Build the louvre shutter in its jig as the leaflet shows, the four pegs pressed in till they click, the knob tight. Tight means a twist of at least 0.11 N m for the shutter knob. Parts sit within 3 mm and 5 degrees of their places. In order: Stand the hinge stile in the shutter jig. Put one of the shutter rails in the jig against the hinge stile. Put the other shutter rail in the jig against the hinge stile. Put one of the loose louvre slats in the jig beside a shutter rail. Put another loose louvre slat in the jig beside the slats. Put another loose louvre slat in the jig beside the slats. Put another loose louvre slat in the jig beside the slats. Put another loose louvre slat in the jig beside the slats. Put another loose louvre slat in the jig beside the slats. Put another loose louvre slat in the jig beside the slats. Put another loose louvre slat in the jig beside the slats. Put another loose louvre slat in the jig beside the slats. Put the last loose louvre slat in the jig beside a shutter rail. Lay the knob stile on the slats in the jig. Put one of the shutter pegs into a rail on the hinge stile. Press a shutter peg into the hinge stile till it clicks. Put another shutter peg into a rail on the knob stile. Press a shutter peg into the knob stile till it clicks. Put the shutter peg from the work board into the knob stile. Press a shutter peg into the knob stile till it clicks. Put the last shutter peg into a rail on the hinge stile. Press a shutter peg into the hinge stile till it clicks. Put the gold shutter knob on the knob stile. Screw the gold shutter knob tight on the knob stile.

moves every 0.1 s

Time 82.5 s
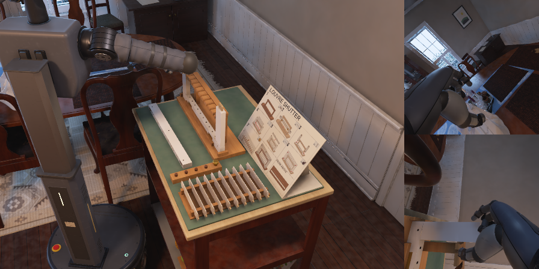C538 R454734680573568507509480598043t515507624i515587625m507544574r490540566l479539560e479688603 L289672709502594535495535406043t515493624i515414625m506457574r490460566l478461559e217655632

R489460513507506516500e503488508
R487457516507505516500e501490510
R486455517507503516500e500490511
R485453518507501516500e501489511
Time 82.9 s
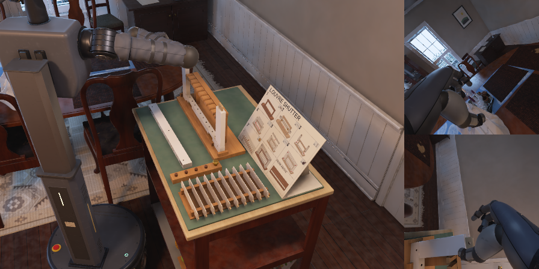C538 R447714687552585511522474594043t515507624i515587625m507544574r490540566l479539560e479683607 L289672710502594535495535406043t515493624i515414625m506457574r490460566l478461559e217655632

R485452517508499515500
R485452515508497515500
R485452513507495514500
R485451510507493514500
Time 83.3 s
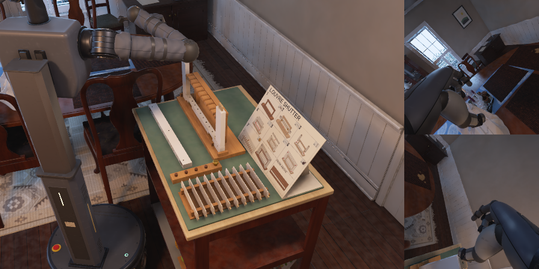C538 R439693694532592523524469592043t515507624i515587625m507544574r490540566l479539560e479678611 L289672710502594535495535406043t515493624i515414625m506457574r490460566l478461559e217656632

R485451507507492515500
R485451503506490515500
R487459499505490512500
R490473496503492508500
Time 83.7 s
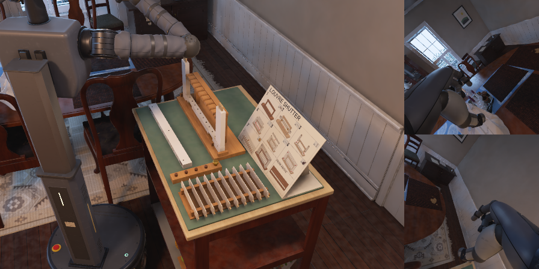C538 R433674695510594533517466592043t515507624i515587625m507544574r490540566l479539560e481673611 L289672710502594535495535406043t515493624i515414625m506457574r490460566l478461559e217656632

R493486496502494505500
hold
hold
hold
hold
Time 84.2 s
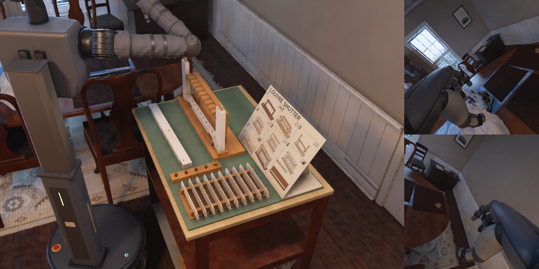C538 R431672694505594534515465593043t515507624i515587625m507544574r490540566l479539560e481672609 L289672710502594535495535406043t515493624i515414625m506457574r490460566l478461559e217656632

B500500498
B500500493
B500500484
B500500475
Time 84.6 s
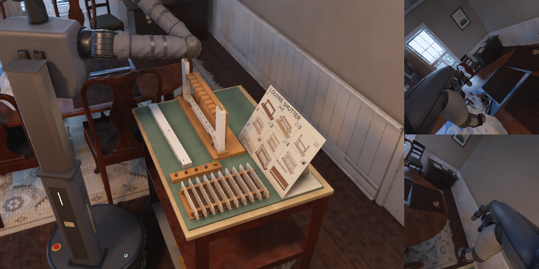C538 R435672691507594534518465592043t515507624i515587625m507544574r490540566l479539560e482672606 L293672711503594535492535407043t515493624i515414625m506457574r490460566l478461559e219656635

R502500499 L502500500 B500500467
B500500460
L502500500 B500500453
B500500447
